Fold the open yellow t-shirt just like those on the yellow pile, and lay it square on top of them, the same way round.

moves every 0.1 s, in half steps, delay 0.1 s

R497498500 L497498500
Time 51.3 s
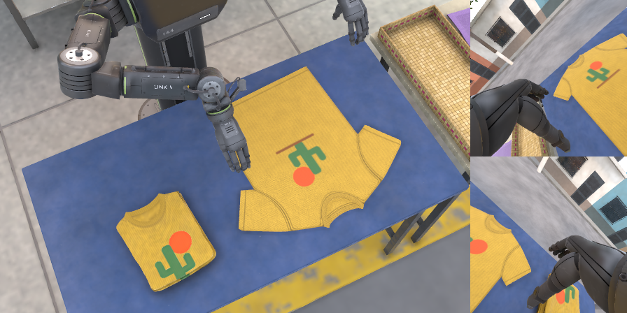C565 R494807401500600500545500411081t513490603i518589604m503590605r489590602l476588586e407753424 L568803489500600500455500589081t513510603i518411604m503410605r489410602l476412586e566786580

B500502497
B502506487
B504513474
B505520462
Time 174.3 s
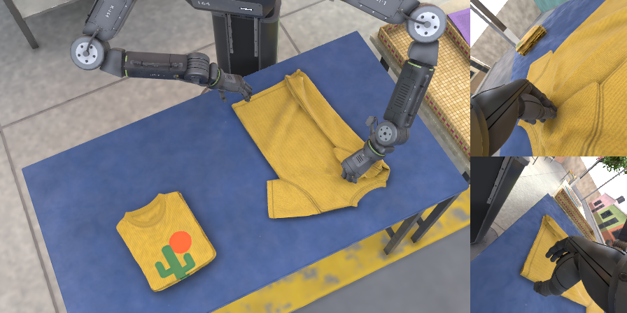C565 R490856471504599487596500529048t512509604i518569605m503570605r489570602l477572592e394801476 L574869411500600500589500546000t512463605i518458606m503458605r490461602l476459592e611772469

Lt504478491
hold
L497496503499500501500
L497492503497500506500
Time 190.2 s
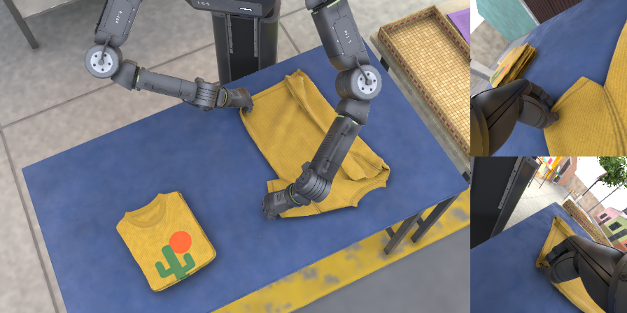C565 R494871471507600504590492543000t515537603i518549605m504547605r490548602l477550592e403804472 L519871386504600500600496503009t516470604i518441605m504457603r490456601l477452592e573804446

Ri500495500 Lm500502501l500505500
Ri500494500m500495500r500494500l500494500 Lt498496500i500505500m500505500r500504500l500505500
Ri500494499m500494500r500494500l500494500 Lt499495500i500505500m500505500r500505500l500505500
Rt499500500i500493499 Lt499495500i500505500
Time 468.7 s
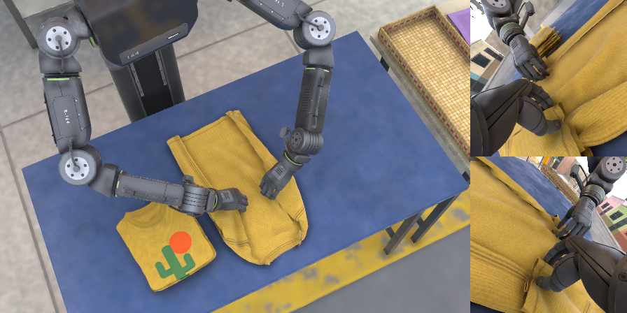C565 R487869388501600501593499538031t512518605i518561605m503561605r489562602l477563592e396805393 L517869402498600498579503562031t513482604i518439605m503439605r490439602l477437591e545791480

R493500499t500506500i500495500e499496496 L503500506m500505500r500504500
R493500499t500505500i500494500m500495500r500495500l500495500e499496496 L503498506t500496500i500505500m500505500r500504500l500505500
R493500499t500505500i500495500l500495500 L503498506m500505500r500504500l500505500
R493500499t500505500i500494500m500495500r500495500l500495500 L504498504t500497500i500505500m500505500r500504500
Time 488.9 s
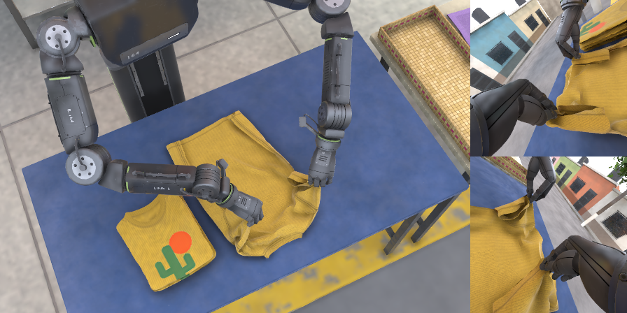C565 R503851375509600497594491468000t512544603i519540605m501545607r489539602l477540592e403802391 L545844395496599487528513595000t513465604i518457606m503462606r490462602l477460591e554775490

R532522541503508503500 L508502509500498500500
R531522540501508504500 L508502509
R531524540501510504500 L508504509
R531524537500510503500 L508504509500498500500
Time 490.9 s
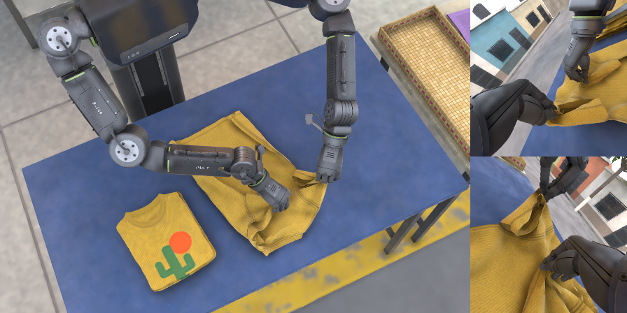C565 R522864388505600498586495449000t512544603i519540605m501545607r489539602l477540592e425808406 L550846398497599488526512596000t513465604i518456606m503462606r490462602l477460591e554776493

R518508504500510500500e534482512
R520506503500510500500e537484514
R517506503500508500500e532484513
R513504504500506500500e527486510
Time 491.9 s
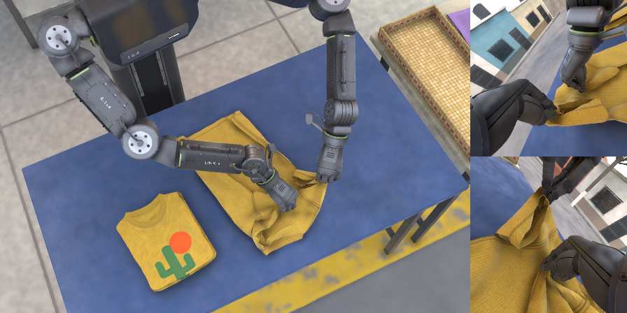C565 R527866388504600498582495443000t512544603i519540605m501545607r489539602l477540592e433804409 L550846398497599488526512596000t513465604i518456606m503462606r490462602l477460591e554776493

R496498499
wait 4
Ri495478486
Rt506529481i496483490m503488492r500503501l499503501
Rt502505496i499499498m502501497r500510501l498512501
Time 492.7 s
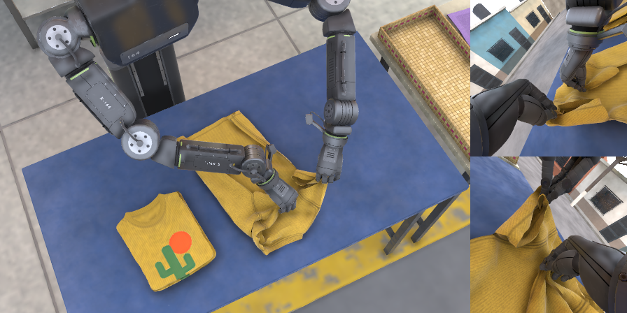C565 R527866388504600498582495443000t512544603i519540605m501545607r489539602l477540592e432804409 L550846398497599488526512596000t513465604i518456606m503462606r490462602l477460591e554776493

Rt500480502i500516501m501511498r500518500l499517501
Rt499472502i499517500m500512497r500517499l501517500
Rt500468502i499515501m501512498r501511499l501510499
Rt500482500i499509500m500506499r501506500l501506499
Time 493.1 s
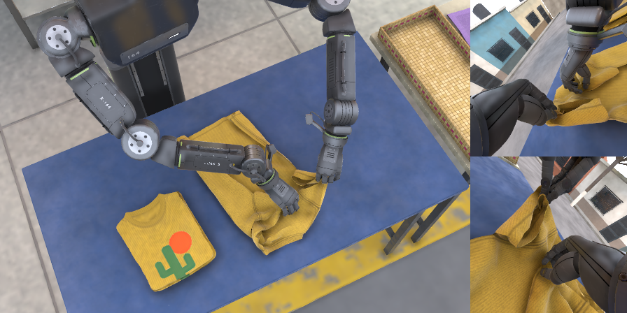C565 R527866388504600498582495443016t512527604i519554605m503557605r489556602l476558593e432804409 L550846398497599488526512596000t513465604i518456606m503462606r490462602l477460591e554776493

Rt500495500m500502501r500503500l501503499
Rt500502501i499502500m500499501
hold
Rt500502500
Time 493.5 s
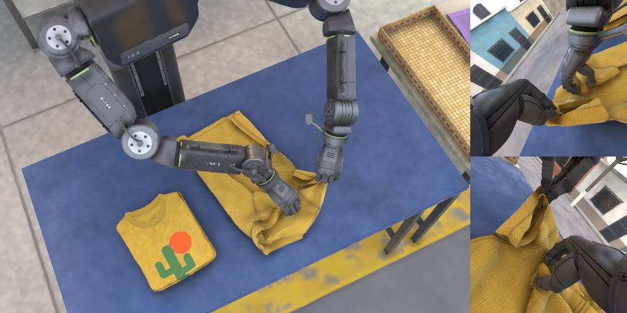C565 R527866388504600498582495443030t513518605i518560605m503560605r489560602l477562592e432804409 L550846398497599488526512596000t513465604i518456606m503462606r490462602l477460591e554776493

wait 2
R497492503
R499484501e503490492
R499478501e503484486
R500476500e503480486
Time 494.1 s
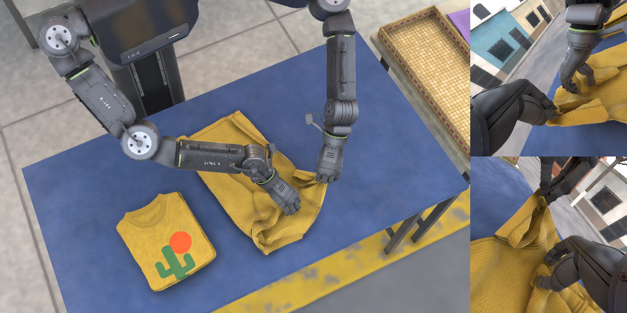C565 R527865388504600497582495443028t513519604i517560605m504560605r489560602l477562592e432804408 L550846398497599488526512596000t513465604i518456606m503462606r490462602l477460591e554776493

R500476500e504480487
R500476500e504482487
Re503486492
R497490500
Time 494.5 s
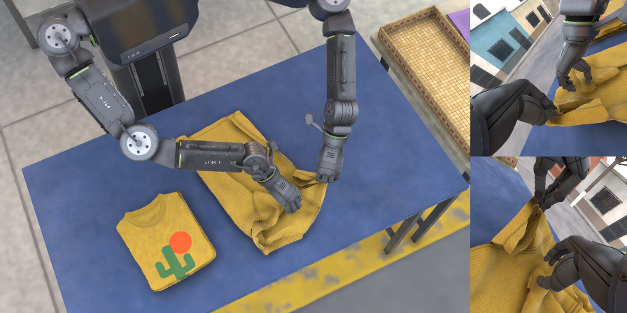C565 R527861388504600497582495443028t513519604i517560605m504560605r489560602l477562592e432801405 L550846398497599488526512596000t513465604i518456606m503462606r490462602l477460591e554776493

hold
hold
R493488496500502500500t500501500i500498500m500498500r500498500l500498500
R490478487500504500500t500504500i500495500m500495500r500495500l500495500e496484484
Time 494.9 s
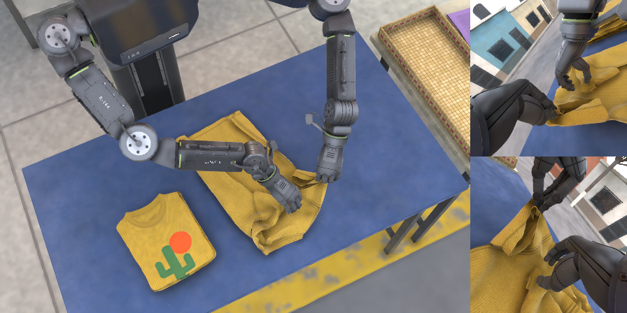C565 R527861388504600498582495443028t513519604i517560605m504560605r489560602l477562592e432800405 L550846398497599488526512596000t513465604i518456606m503462606r490462602l477460591e554776493

R482466476500508500500m500495500e490474470
R476458464500510500500t500504500i500495500m500495500r500495500l500495500e485470465
R468456453500512500500t500504500i500496500m500496500
R462460445500514500500t500499500i500499500m500499500
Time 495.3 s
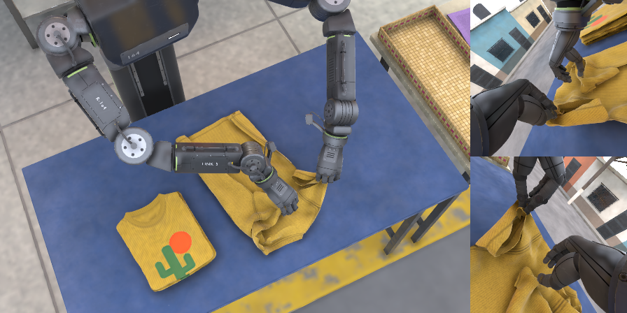C565 R525855384504600497579495439018t513523604i517554605m504554605r489554602l477556592e430797400 L550846398497599488526512596000t513465604i518456606m503462606r490462602l477460591e554776493

R457470436500516500500t501508498i500495499m500497499r500499500l500499500
R452482429500518500500t500501500i500499500m500499500
R450490426500518500500t500506499i500497499m500498499
R448492425500518500500t501512496i500493498m500497499
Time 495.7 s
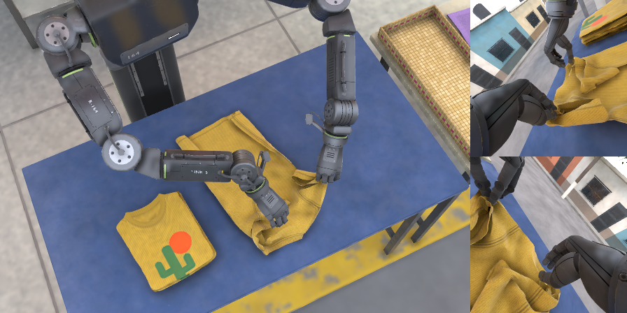C565 R518851372504600497573495432012t513527604i517551605m504552605r489553602l477555592e425794395 L550846398497599488526512596000t513465604i518456606m503462606r490462602l477460591e554776493

R451494430500516500500t499499500i500501500m500501500
R455496437500514500500t499496502e477490483
R464498452499512499500
R472498463
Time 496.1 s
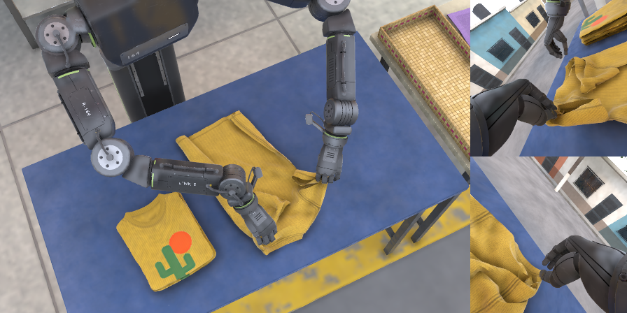C565 R510850361503600497567496426010t512528604i517551605m504552605r489553602l477555592e419793391 L550846398497599488526512596000t513465604i518456606m503462606r490462602l477460591e554776493

R482498479500506500500
R490498490
hold
hold
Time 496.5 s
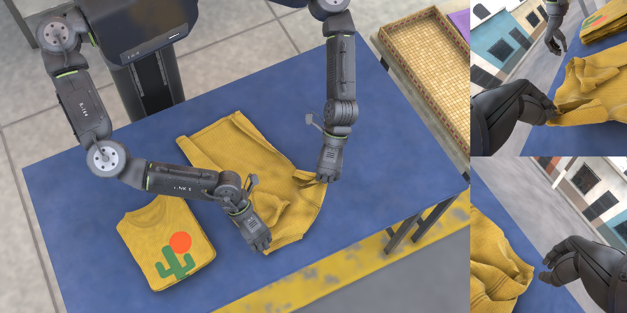C565 R507850357503600497564496423013t512527605i517552605m504552605r489553602l477555592e417793390 L550846398497599488526512596000t513465604i518456606m503462606r490462602l477460591e554776493

R497502503500498500500t500498499i500503500m500502500r500502500l500502500
R497506503501496501500t500492499i500508500m500508500r500507500l500507500
R499510504504496504500t500487499i500513500m500513500r500513500l500512500
R500514506506494506500t501484500i500515500m500515500r500514500l500515500
R501520510508494509500r500511500
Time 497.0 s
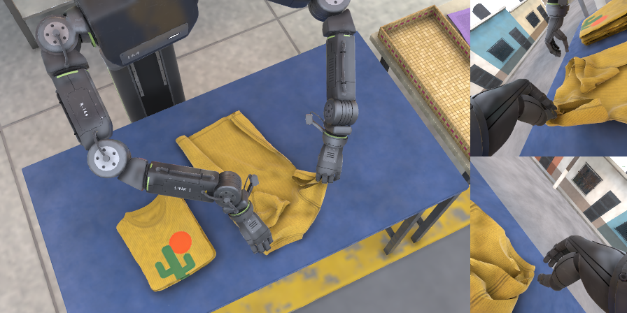C565 R507851357502600498565497424026t512520604i517559605m504559605r489560602l477561592e417793390 L550846398497599488526512596000t513465604i518456606m503462606r490462602l477460591e554776493

R500524511510492510500
R500522511510492510500
R500520508510492507500t500499500
R499514507507494504500
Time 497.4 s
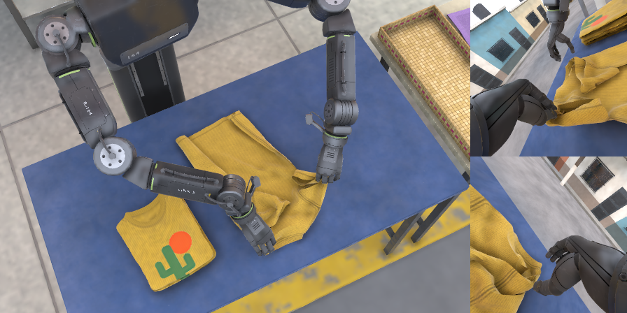C565 R508855359497600503568504427048t513509604i517569605m503570605r489570602l477572592e421793392 L550846398497599488526512596000t513465604i518456606m503462606r490462602l477460591e554776493

R500510506504496504500
R497506503
hold
hold
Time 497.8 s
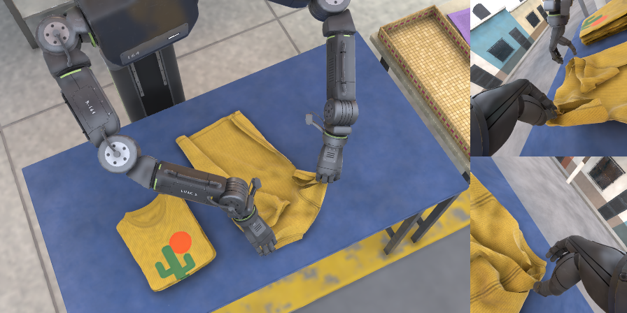C565 R508857360494600506570509429049t513509604i517569605m503570605r489570602l477572592e423793394 L550846398497599488526512596000t513465604i518456606m503462606r490462602l477460591e554776493

R497498503
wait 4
R497496500 L496496501
Re501502496 Le501500496
Re497510491 Le504506499
Re494518489 Le504514501
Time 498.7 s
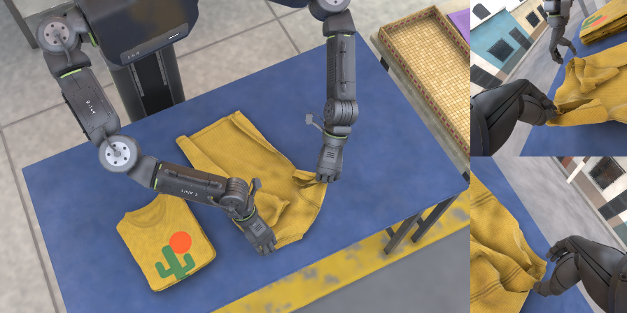C565 R508857360494600506570509429049t513509604i517569605m503570605r489570602l477572592e423793393 L550846398497599488526512596000t513465604i518456606m503462606r490462602l477460591e554776493

R496496501e493524487 Le504520504
Re493526487 Le504524504
Re494528486 Le504526507
Re496528487 Le504528507
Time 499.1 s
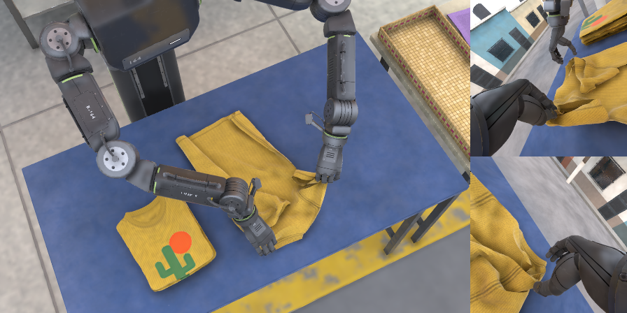C565 R508857360494600506570509429049t513509604i517569605m503570605r489570602l477572592e421797391 L550846398497599488526512596000t513465604i518456606m503462606r490462602l477460591e555778494

R497498500e497528489 Le504530504
Re499526490 Le503528503
R499500501e500522494 L499498501e501524501
Re501516496 Le500520500
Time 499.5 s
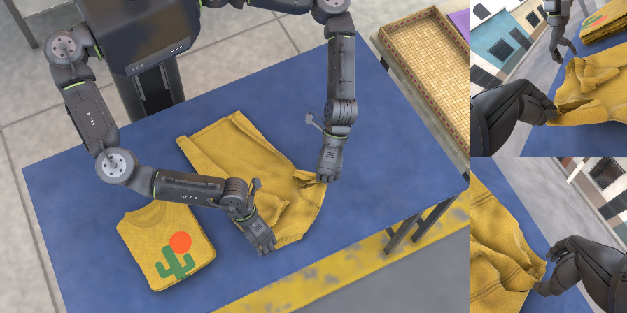C565 R508857360494600506570509429049t513509604i517569605m503570605r489570602l477572592e420802389 L550846398497599488526512596000t513465604i518456606m503462606r490462602l477460591e556783496

hold
hold
hold
R496500501
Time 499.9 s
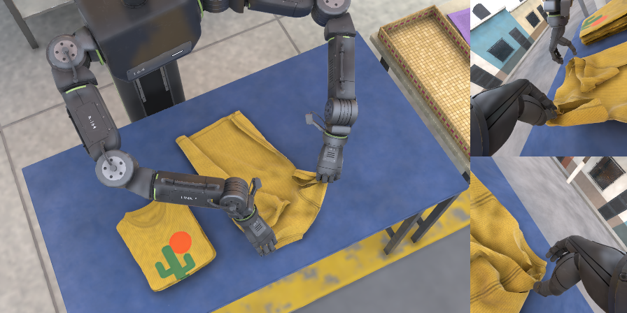C565 R508857360494600506570509429049t513509604i517569605m503570605r489570602l477572592e420803388 L550846398497599488526512596000t513465604i518456606m503462606r490462602l477460591e556785497

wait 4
R499502501
R501508501
R503514503501498499500
R506520503
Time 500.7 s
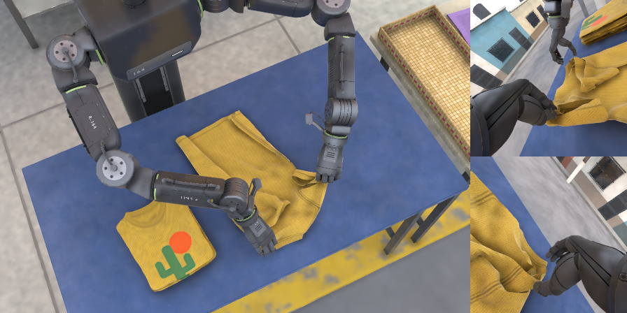C565 R508858360494600506570509429049t513509604i517569605m503570605r489570602l477572592e420804388 L550846398497599488526512596000t513465604i518456606m503462606r490462602l477460591e556785497

R503526503
R501530501
R499534499
R497534500
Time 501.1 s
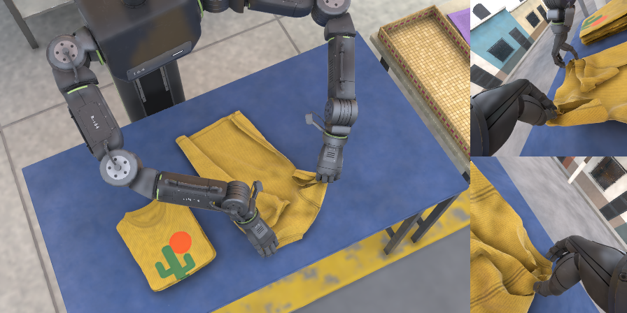C565 R509863360494600507571509430049t513509604i517569605m503570605r489570602l477572592e422806390 L550846398497599488526512596000t513465604i518456606m503462606r490462602l477460591e556785497

R497532500
R499528501
R497522500
R496516501
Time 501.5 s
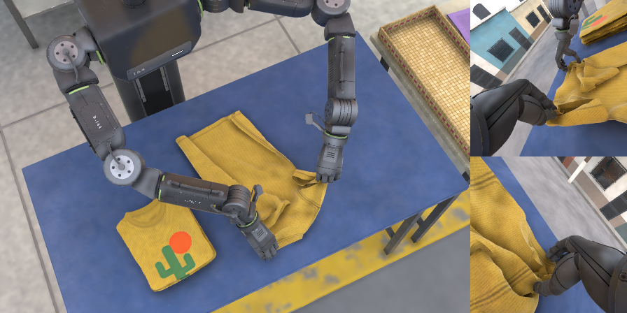C565 R509869360494600507571509430048t513509604i517569605m503570605r489570602l477572592e423808391 L550846398497599488526512596000t513465604i518456606m503462606r490462602l477460591e556785497

hold
R496504501
hold
hold
R500502497500498500500
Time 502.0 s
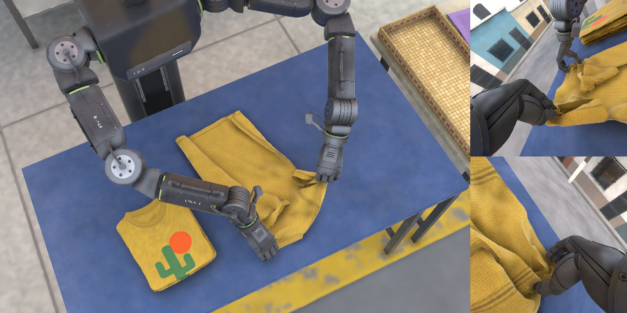C565 R509870360494600507571509430048t513509604i517570605m503570605r489570602l477572592e423809392 L550846398497599488526512596000t513465604i518456606m503462606r490462602l477460591e556785496

R503502492500496500500t499500501
R504502487500494500500m500501501
R504502487500494500500i500501501
R503502486499494499500t499503500
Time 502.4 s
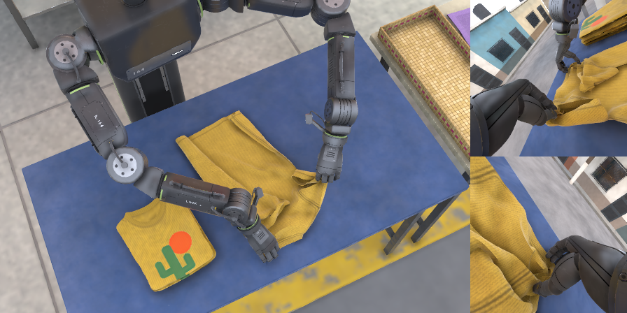C565 R510870358494600507573509432050t513506605i517569605m504568605r489570602l477572592e425809393 L550846398497599488526512596000t513465604i518456606m503462606r490462602l477460591e556785496

R504502484499494499500i500498500m500501500r500495500l500496500
R504502484499494499500t500511499i500496499m500498499r500493500l500493500
R504502484500494500500t501517498i500492499m500496499r500493500l500493500
R504502484500494500500t501513499i500495500m500497500r500495500l500495500
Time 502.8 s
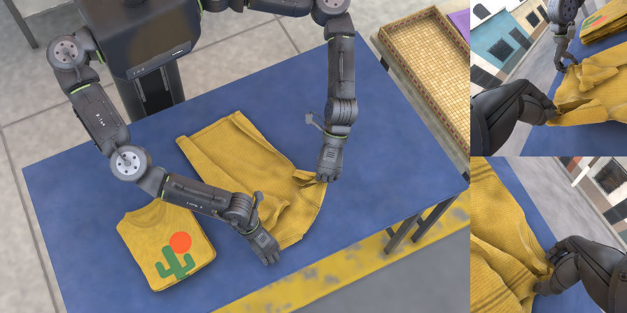C565 R511870356494600506575509434043t512510605i518564605m504566604r489565602l477567592e427808394 L550846398497599488526512596000t513465604i518456606m503462606r490462602l477460591e556785496

R503502486t501508499i500496500m500496500r500494500l500495500
R501500490499496499500t500503500i500498500m500496501r500493500l500494500
R499500496t500501500r500494500l500494500
Rm500498501r500496500l500495500
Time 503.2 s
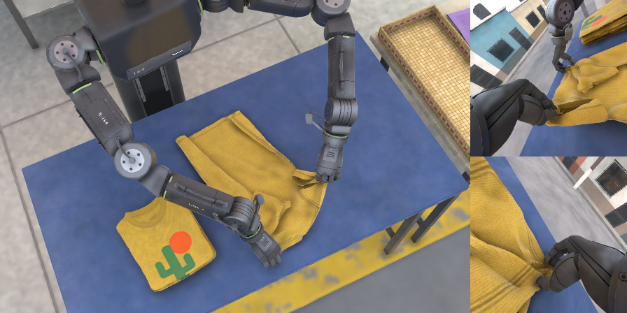C565 R512870354494600506577509437029t513518604i518558604m504560604r489558602l477560592e430807395 L550846398497599488526512596000t513465604i518456606m503462606r490462602l477460591e556785496

Rt500501500i500500501r500497500
Rt500501500l500498500
Rm500499500r500498500l500498500
R496500499500496500500r500499500l500499500
R497502494500490500500t499501500i500501500m499500500r500503500l500503500
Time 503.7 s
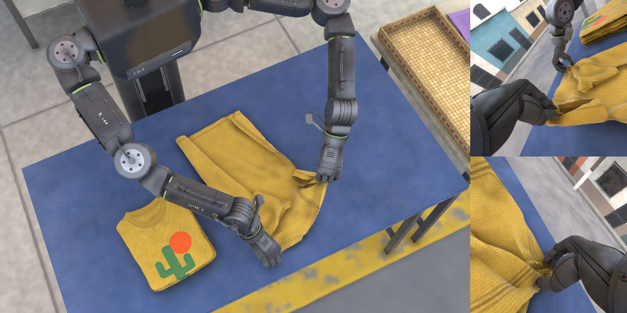C565 R512870354494600506577508437029t513517604i518557605m504559605r489554602l476555592e430807395 L550846398497599488526512596000t513465604i518456606m503462606r490462602l477460591e556785496

R497502491500482500500i500503500m500501500r500506500l500507500
R496500490500478500500m500502500r500507500l501507500 Li496527485
R496500490499476499500t499502500i500505501m500503501
R497500489499476499500i500505501
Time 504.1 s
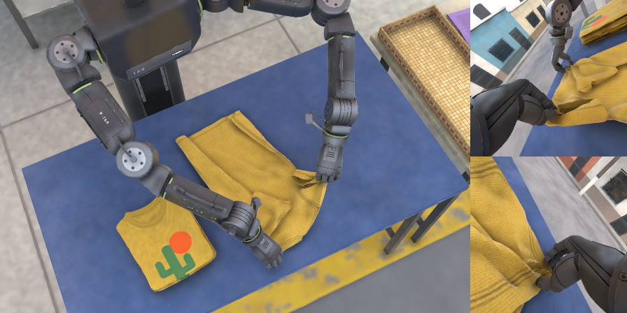C565 R512870353493600505583509445029t513517604i518557605m504559604r489560602l477562592e431807396 L550846398497599488526512596000t513465604i518457606m503462606r490462602l477460591e556785496

R497500489499476499500i500505501m500503501l500501500
R497502489500478500500t499502500i499506501
R496502493500482500500m499504501
R496502496500488500500i499506501
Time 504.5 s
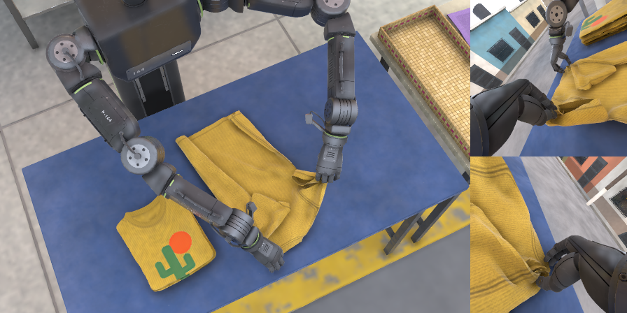C565 R513870350493600504590508457029t513518605i518558605m504559605r489561602l477563592e434805398 L550846398497599488526512596000t513465604i519457606m503462606r490462602l477460591e556785496

hold
Ri500507501
hold
Rm500504502
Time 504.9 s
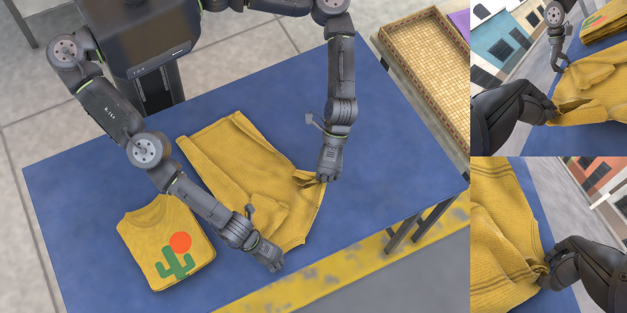C565 R513870350493600504592508460029t513518605i517559605m503560605r489561602l477563592e439803401 L550846398497599488526512596000t513465604i519457606m503462606r490462602l477460591e556785496

Ri500508501
hold
hold
Rm500505501
Ri500507500
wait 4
Rm499506501
Rt500500499i500505501
Rm499506502
hold
Rt500502500i500502501m500502501r500497500l500497500
R494502503t501508499i500498500m500499500r500496500l500496500
Rt501513498i500495499m500498499l500496500
